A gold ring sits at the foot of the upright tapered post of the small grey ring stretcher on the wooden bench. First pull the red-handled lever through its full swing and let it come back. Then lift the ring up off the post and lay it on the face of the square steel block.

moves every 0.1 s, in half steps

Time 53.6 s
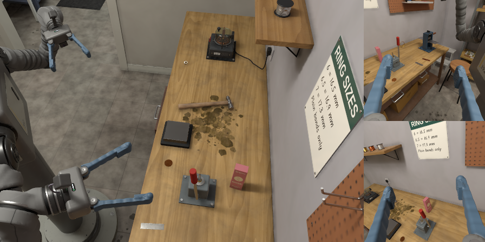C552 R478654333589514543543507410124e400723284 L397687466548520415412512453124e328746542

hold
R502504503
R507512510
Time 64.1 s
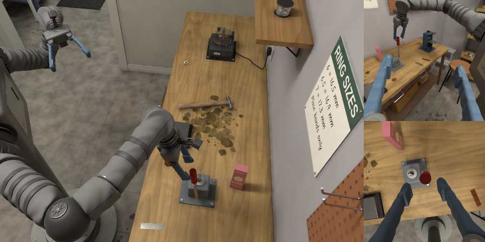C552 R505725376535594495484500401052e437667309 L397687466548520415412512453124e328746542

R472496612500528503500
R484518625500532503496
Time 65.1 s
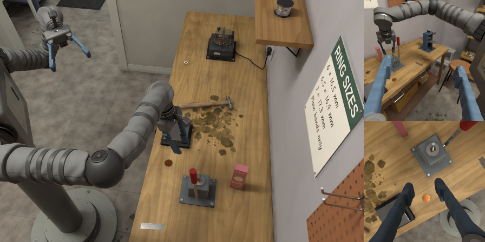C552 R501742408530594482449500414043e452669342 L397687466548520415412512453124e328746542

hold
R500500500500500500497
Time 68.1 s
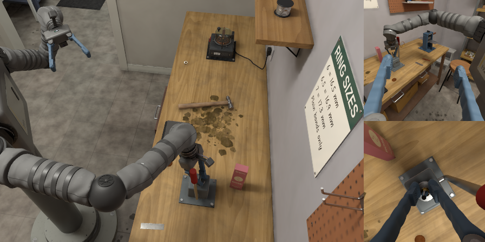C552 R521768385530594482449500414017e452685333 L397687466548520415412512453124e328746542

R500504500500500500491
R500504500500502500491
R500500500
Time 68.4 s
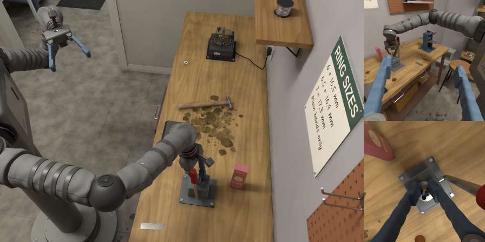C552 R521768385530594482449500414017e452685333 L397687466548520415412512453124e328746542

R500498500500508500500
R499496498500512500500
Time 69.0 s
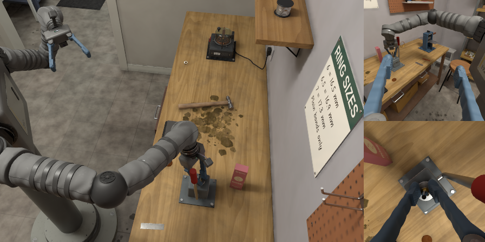C552 R521767385527594479438500422017e453685336 L397687466548520415412512453124e328746542

R499496498500512500500
hold
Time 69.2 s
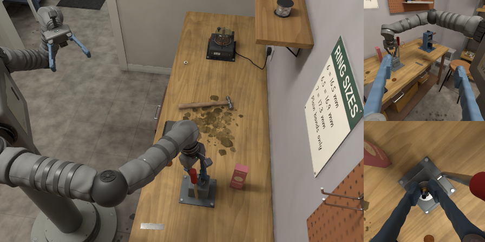C552 R521767385526594478435500424017e453685336 L397687466548520415412512453124e328746542

hold
hold
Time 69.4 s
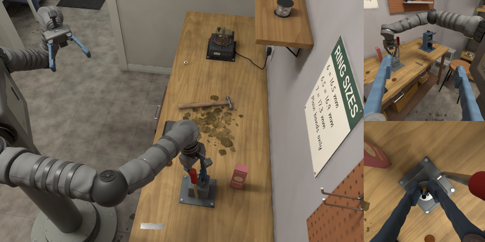C552 R521767385526594478435500424017e453685336 L397687466548520415412512453124e328746542

R500492500
R500480500
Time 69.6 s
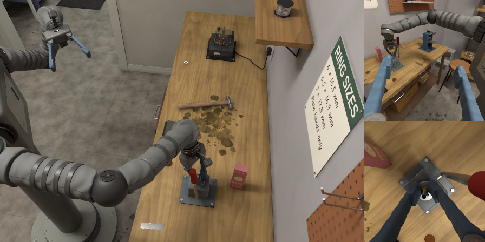C552 R521766385526594478435500424017e453684336 L397687466548520415412512453124e328746542

R500460500
R500442500
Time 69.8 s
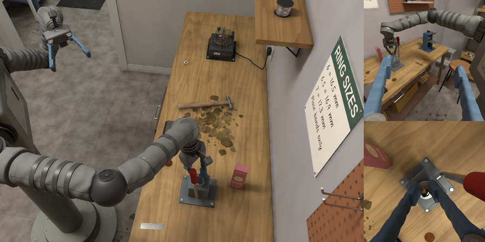C552 R521763385526594478435500424017e453683336 L397687466548520415412512453124e328746542

R501428502500496500500
R497422510498490501500
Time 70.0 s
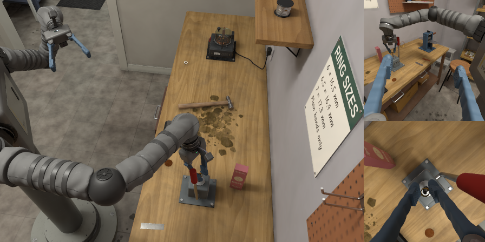C552 R521756385527594478436500424017e452680335 L397687466548520415412512453124e328746542

R491426534498480501500
R481436567500470500500
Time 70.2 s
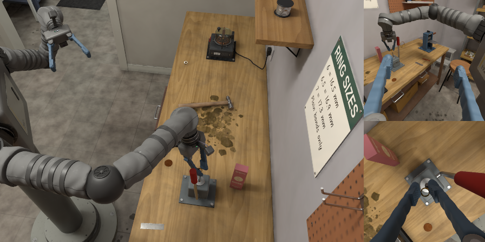C552 R520750388528594479441500420017e452677335 L397687466548520415412512453124e328746542

R471460597500462500500
R464480618500458500500e509480548
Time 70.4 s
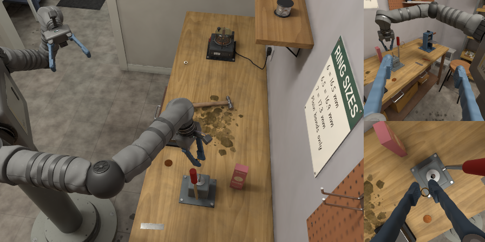C552 R518746397530594483450500413017e452674338 L397687466548520415412512453124e328746542

R461494627500458500500
R459498631500458500500
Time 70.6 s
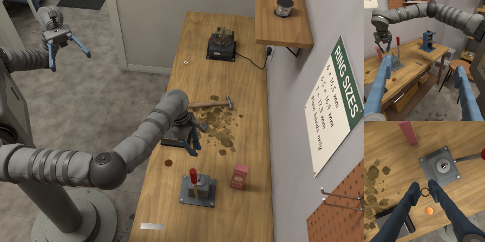C552 R514746408532594486462500408017e453673343 L397687466548520415412512453124e328746542

R459502631500456500500
R459502631502456499500
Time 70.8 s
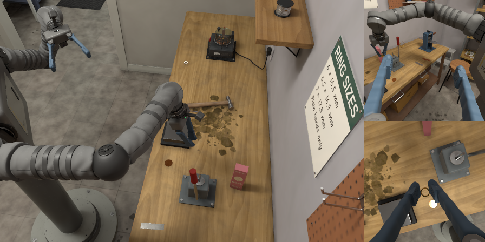C552 R511746419534594490474499403017e454672349 L397687466548520415412512453124e328746542

R460500633502456499500
R459502634503458500500
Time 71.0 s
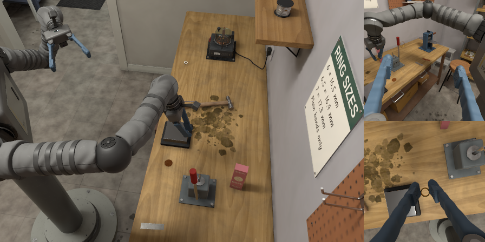C552 R507746431535594495487500401017e455673355 L397687466548520415412512453124e328746542

R459512631501458502500
R460524629500458500500
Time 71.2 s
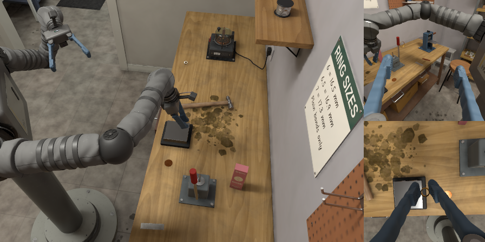C552 R504747442534594499499500400017e455673362 L397687466548520415412512453124e328746542

R463548616502456499500
R468574600502456499500
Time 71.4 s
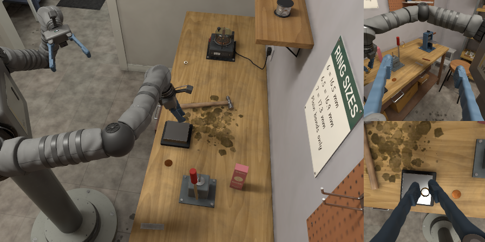C552 R501751452535594504512499401017e455676369 L397687466548520415412512453124e328746542

R477596573502458499500
R483604548502462499500
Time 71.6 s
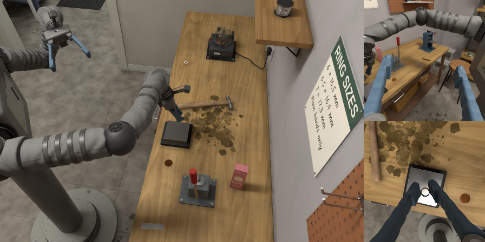C552 R499760459534594508525499403017e455681374 L397687466548520415412512453124e328746542

R492596526502470499500
R496582511502478499500
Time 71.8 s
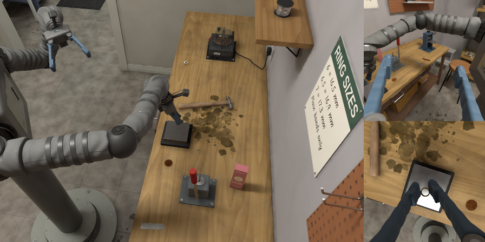C552 R498768461533594511533499406017e455686375 L397687466548520415412512453124e328746542

R498560504502486499500
R500540500
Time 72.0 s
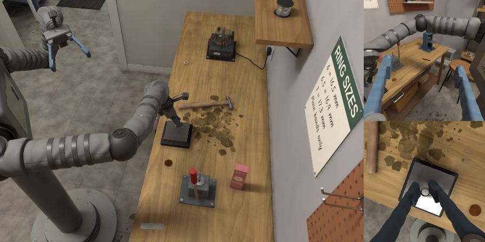C552 R498773461533593513537500407017e455690375 L397687466548520415412512453124e328746542

R500522500
hold
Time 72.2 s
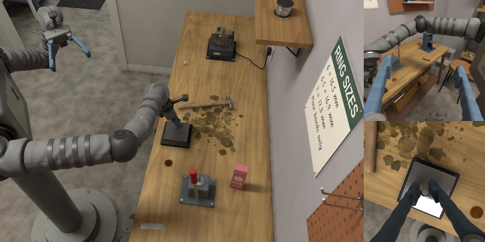C552 R498775461533593513538500407017e455692375 L397687466548520415412512453124e328746542

R500502500
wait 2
R500508500
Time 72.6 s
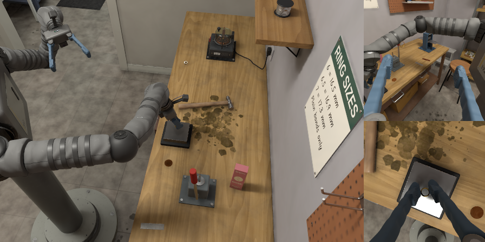C552 R498775461533593513538500407017e455692375 L397687466548520415412512453124e328746542

R500518500
R500530500
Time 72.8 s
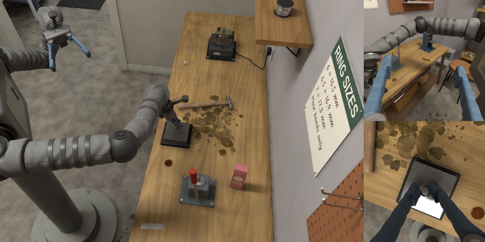C552 R498777461533593513538500407017e455693375 L397687466548520415412512453124e328746542

R500536500
R499534498
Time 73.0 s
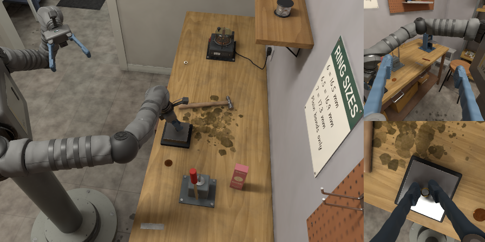C552 R498780461533593513537500407017e455694375 L397687466548520415412512453124e328746542

R500526500
R500514500
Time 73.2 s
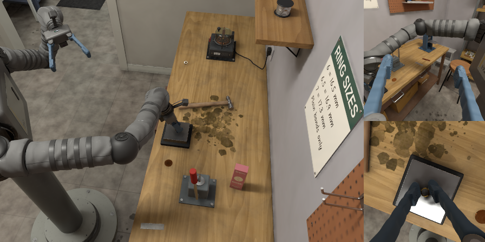C552 R498782461533593513537500407017e455696375 L397687466548520415412512453124e328746542

R500508500500500500515
hold
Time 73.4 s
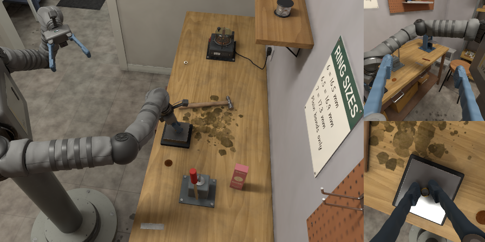C552 R498783461533593513537500407017e455696376 L397687466548520415412512453124e328746542

hold
hold
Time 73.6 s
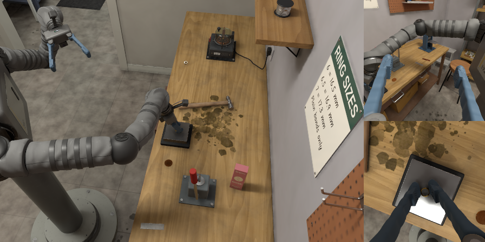C552 R498782461533593513537500407024e455696376 L397687466548520415412512453124e328746542

hold
hold
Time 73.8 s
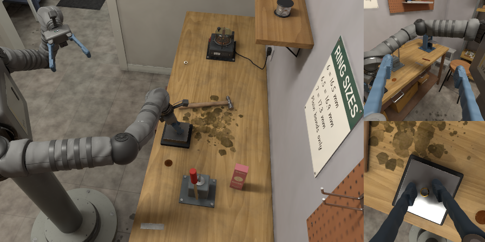C552 R498782461533593513537500407032e455696375 L397687466548520415412512453124e328746542

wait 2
R498492501
R497478500500500500508
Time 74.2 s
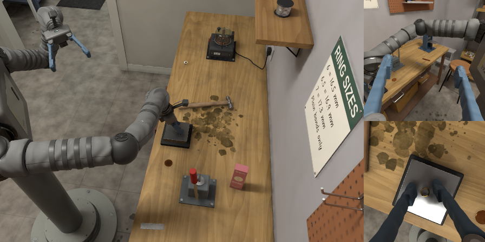C552 R498782461533593513537500407032e455696375 L397687466548520415412512453124e328746542

R493450498
R488426494500500500513
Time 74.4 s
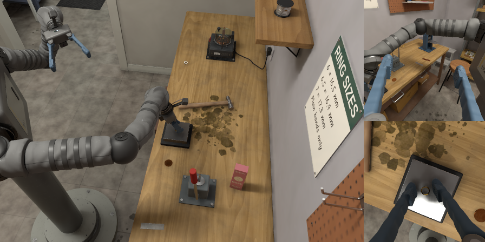C552 R498779461533593513537500407032e455694375 L397687466548520415412512453124e328746542

R481410492
R474410489498500501514
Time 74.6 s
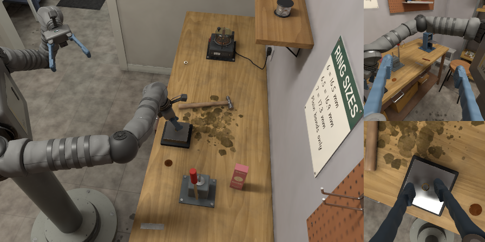C552 R496772460534593514537500407045e456689373 L397687466548520415412512453124e328746542

R476428491
R482450493
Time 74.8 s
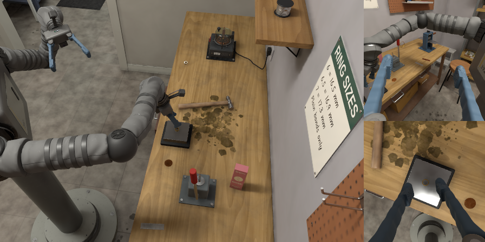C552 R494764459533593513538500407046e456685371 L397687466548520415412512453124e328746542

hold
R496490498
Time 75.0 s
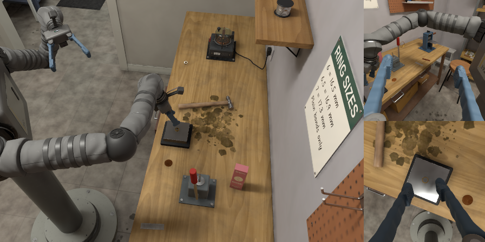C552 R493761459533593513537500407046e456683370 L397687466548520415412512453124e328746542

hold
hold
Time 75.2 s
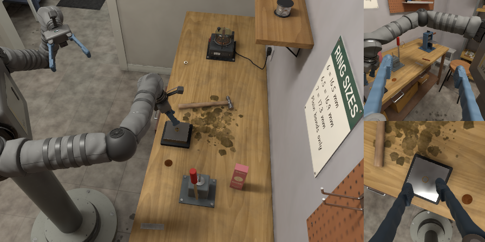C552 R493761459533593513537500407046e456683370 L397687466548520415412512453124e328746542

hold
hold
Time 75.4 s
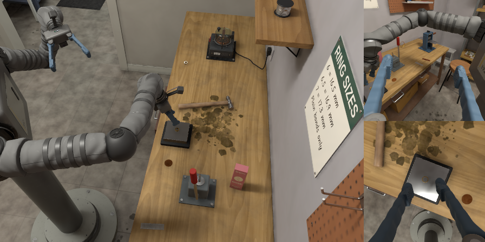C552 R493761459533594513537500407046e456683370 L397687466548520415412512453124e328746542

hold
hold
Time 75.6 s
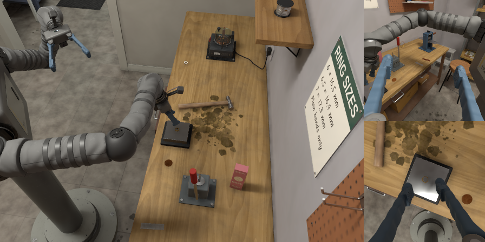C552 R493761459533594513537500407046e456683370 L397687466548520415412512453124e328746542

hold
hold
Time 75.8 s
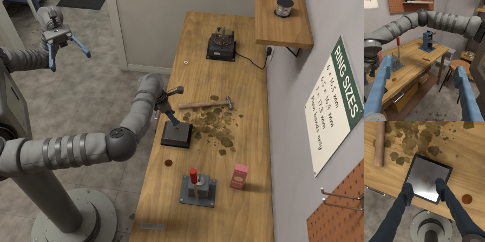C552 R493761459533594513537500407046e456683370 L397687466548520415412512453124e328746542

done
